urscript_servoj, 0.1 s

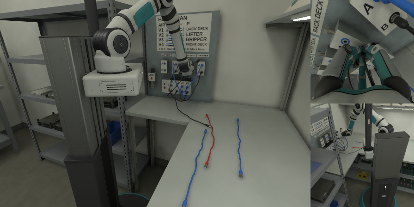R joints -46 50 104 -33 -48 -148, 491 593 269, 30 90 -33, -38 -21 -90, 14, tips 0 -13 147, 13 -4 147, 9 14 148, -9 13 148, -12 -4 147. Torso joints 895. Base. Camera 224 -713 530, 1 93 -37, 100 -2 -2
servoj([-0.8004, 0.8742, 1.8102, -0.5821, -0.8378, -2.5856])
rq_move(232)
set_thumb([0.000, -0.013, 0.147])
set_index([0.013, -0.004, 0.147])
set_middle([0.009, 0.014, 0.148])
set_ring([-0.009, 0.013, 0.148])
set_little([-0.012, -0.004, 0.147])
set_torso([0.895])
set_base([0.000, 0.000, 0.0000])

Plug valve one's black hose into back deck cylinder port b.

servoj([-0.7931, 0.8565, 1.8511, -0.5781, -0.8598, -2.6019])
rq_move(255)
set_index([0.012, -0.004, 0.146])
set_middle([0.007, 0.007, 0.145])
set_ring([-0.007, 0.008, 0.146])
set_little([-0.012, -0.004, 0.146])
set_base([0.000, 0.000, 0.0003])
